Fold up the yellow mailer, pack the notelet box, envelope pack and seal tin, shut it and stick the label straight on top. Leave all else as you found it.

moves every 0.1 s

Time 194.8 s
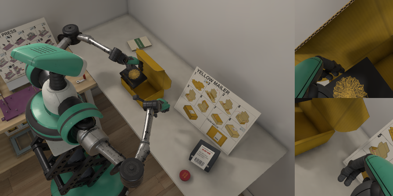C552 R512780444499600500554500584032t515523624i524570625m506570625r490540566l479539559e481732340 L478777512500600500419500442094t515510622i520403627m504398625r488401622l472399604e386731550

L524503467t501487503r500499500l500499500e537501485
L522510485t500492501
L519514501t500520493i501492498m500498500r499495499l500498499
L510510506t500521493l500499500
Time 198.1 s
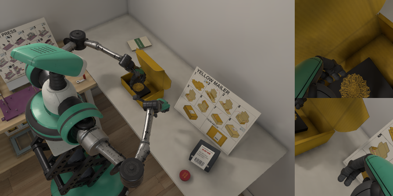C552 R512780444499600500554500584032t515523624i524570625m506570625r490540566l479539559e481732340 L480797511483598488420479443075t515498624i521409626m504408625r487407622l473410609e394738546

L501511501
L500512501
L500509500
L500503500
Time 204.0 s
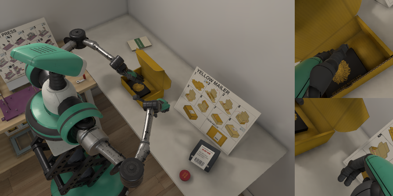C552 R512780444499600500554500584032t515523624i524570625m506570625r490540566l479539559e481732340 L468785494479597485421474444032t562399575i526359600m504346602r483356598l460378587e395735546

L500503500
L500518500i501497496l500500499
L500533500
L499539500l500500499
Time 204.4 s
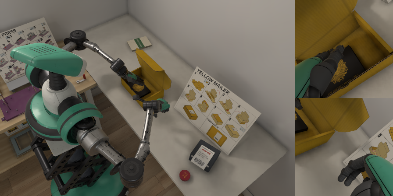C552 R512780444499600500554500584032t515523624i524570625m506570625r490540566l479539559e481732340 L469793494479597485421474444029t555396575i527358599m504346602r483355598l461381590e395739545

L500536500i500497496
L500527500i500498498l499497496e500509498
L500518500i500497496e501504499
L500509500i500498497
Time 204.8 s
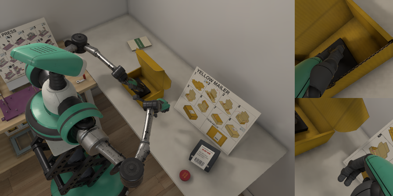C552 R512780444499600500554500584032t515523624i524570625m506570625r490540566l479539559e481732340 L469805494479597485421474444030t555396575i527356597m504346602r483355598l461381590e395743545

hold
L499501501i500501501l499497496
hold
hold
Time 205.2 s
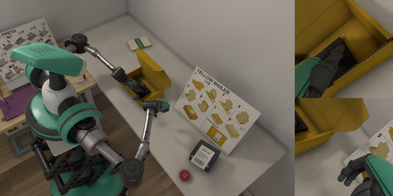C552 R512780444499600500554500584032t515523624i524570625m506570625r490540566l479539559e481732340 L469805494480597485421475444030t555396575i527356596m505345601r483355598l460380589e395744545

L500502500l500497496
L502503500
L504503500m500502501
L507502500
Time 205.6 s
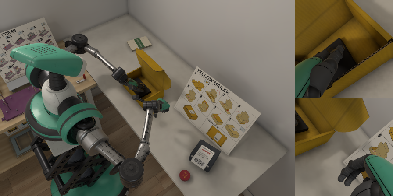C552 R511780444499600500554500584032t515523624i524570625m506570625r490540566l479539559e481732340 L470806494480597486421476444030t555396575i527357597m503346600r483355598l461379588e395744544

L508502500
L509502500
L509501500m502502502
L509501499m502504505
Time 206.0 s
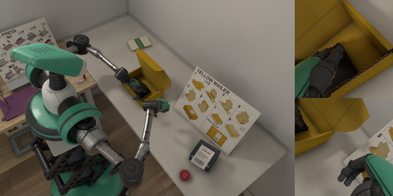C552 R512780444499600500554500584032t515523624i524570625m506570625r490540566l479539559e481732340 L474806494480597486421476444030t555396575i527357597m503346600r483355598l461379588e398744543

L509501499
L508501499m503504505
Lm504503503
Lm504503503
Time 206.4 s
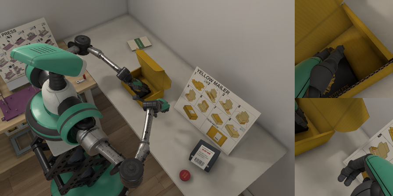C552 R511780444499600500554500584032t515523624i524570625m506570625r490540566l479539559e481732340 L476806494481597486421476443029t555396575i527357597m503348602r483355598l461379588e400744542

Lm504503503
L500502499m504502503
Rt500503500i500498500m500498500 L500500499
Rt500504500m500499500 L498489499499501502500m504503504
Rt501513497i499494499m500494498r500500498l500500499 L495475500m504502503
Rt500501500i500499500m500499500r500500501l500500501 L490464503500500499500m500499499
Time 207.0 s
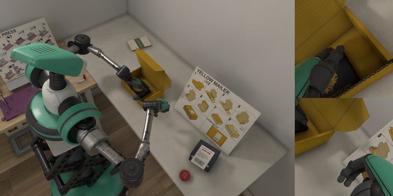C552 R512780444499600500554500584023t515529624i523567625m506568625r490540565l479539559e481732340 L475801494480597486421475444028t555396575i527357597m507349605r483355598l461379588e400742542

Rt501509498i500495499m500496499r500500499l500500499 L484460508502500497500m498497497e485480511
Rt500495501i500501500m500500501r500500501l500500501 L480464515502500497500m497498498
Rt500503500i500498500m500498500r500500499l500500499 L478471524502500498500m498499499
Rt499494501i500502501m500501501r500500501l500500501 L477481534502500498500
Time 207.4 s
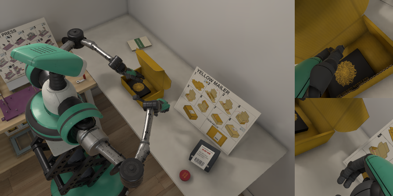C552 R512780444499600500554500584019t515531623i523565625m506565625r490540565l479539559e481732340 L469787499484598488420480443030t555396575i527357597m505347602r483355598l461379588e390735548

R498500503 L476487542502501497500
R486501516501503498500t500496501 L475490545503500497500e450493511
R474501530503507497500 L476491546503499497500e451492507
R468501537504508496500 L477493546502497497500e455495502
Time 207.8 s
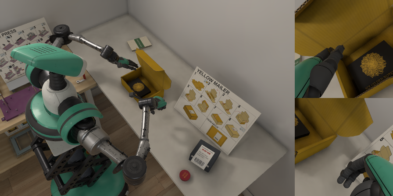C552 R506781450501600502558497581024t515527624i523566625m506566625r490540566l479539560e484734344 L458781519489599492419487442030t555396575i527357597m504347602r483355598l461379588e369733553

R468502537504508496500 L478494547502495498500e457497500
R468502537504508496500 L480496548503492498500e462497498
R468503537504508497500 L482497548503490497500
R469502537504508497500 L483498549503487497500
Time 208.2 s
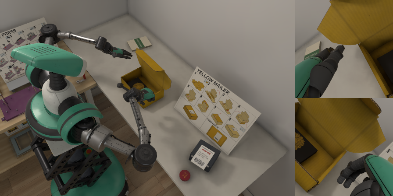C552 R493781467507599508567489573024t515527625i523566625m506566625r490540566l479539560e494742362 L450779540494600495426492433030t555396575i527357597m504347602r483355598l461379588e352732552

R470503537504509496500 L484499549503485497500
R472504538504510495500e508516563 L487500547503485497500l500501500
R474505536504510495500 L490501545503484498500
R479509530503509496500 L494501541503483498500
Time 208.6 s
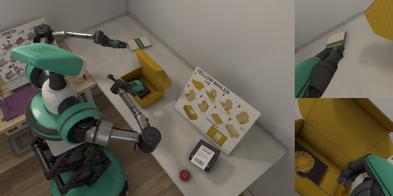C552 R481783483515598512576481562024t515527625i523566625m506566625r490540566l479539560e498749387 L444779561499600498443498418030t555396575i527357597m504347602r483355598l461381590e345731551

R485516522502507497500 L498501537502483497500l499496495
R492521512501504498500 L503501534501484497500
R497523503 L506502532501483497500
R500523499e498507498 L507503529501483497500
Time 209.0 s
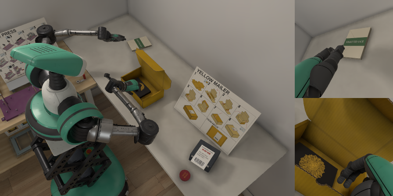C552 R477791490519597513579477556024t515527625i523566625m506566625r490540566l479539560e495755397 L445780576504600500465501406030t555396575i527357597m504347602r483355598l461380589e349733552

R500521499e499505497 L508503529501483497500
R500513500 L508502529500483497500
L508502529500483497500e520500502
L508503529501483497500e522499502
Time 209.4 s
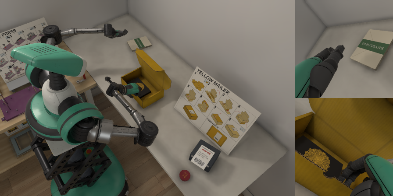C552 R478797490519597513579477556024t515527625i523566625m506566625r490540566l479539560e495757397 L449782589508600501490501400030t555396575i527357597m504347602r483355598l461380588e357734553

L508502529501483497500
L508502529500483497500
L509502529500483496500
L508503529501483497500
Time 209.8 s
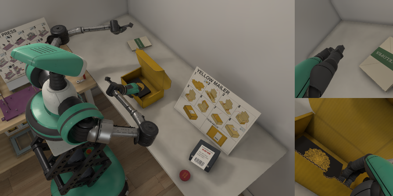C552 R478797490519597513579477557024t515527625i523566625m506566625r490540566l479539560e495757397 L453783602512599503516501401030t555396575i527357597m504347602r483355598l461379588e368734553

L508503529501482497500
L508502529501482497500
L508502526501484497500
L505501516501490498500
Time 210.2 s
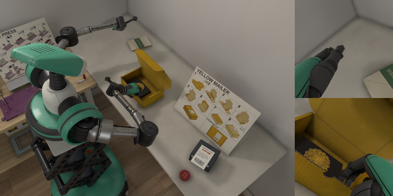C552 R478797490519597513579477557024t515527625i523566625m506566625r490540566l479539560e495757397 L457784615515599507541500409030t555396575i527357597m504347602r483355598l461379588e382735551

hold
hold
hold
Rt500504500i500497500m500497500 L500500500
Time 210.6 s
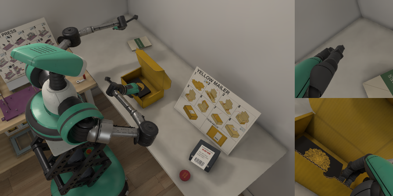C552 R477797490519597513579477557024t515527625i523566625m506566625r490540566l479539560e495757397 L457784616515598508544500410030t555396575i527357597m504347602r483355598l461379588e384735550

Rt500506500i500495500m500495500
R501500499t500506500i500495500m500495500
Rt500505500i500494500m500495500
Rt500505500i500494500m500495500
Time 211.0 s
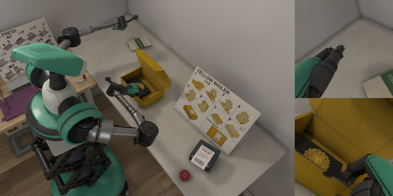C552 R478797489519597513579477557011t515534625i524560626m506560625r490540566l479539560e495757396 L457784616515598508544500410030t555396575i527357597m504347602r483355598l461379588e384735550

Rt500505500i500494500m500495500
Rt500505500i500494500m500495500
Rt500505500i500500499m500495500
Ri500499499
